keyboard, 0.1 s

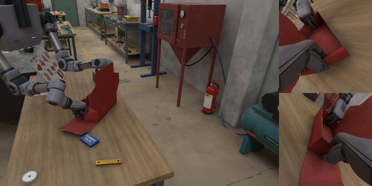R -330 647 949, 18 98 2, 63 -13 77, 0, tips 16 39 124, 21 50 126, 5 53 125, -12 44 56, -27 35 61. L -230 630 1178, 12 97 19, 24 -21 95, 3, tips 12 -33 125, 21 -51 124, 5 -53 122, -12 -43 55, -28 -40 51. Base. Camera 1447, 1 45 89, 100 -1 0

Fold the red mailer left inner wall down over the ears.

L> x3
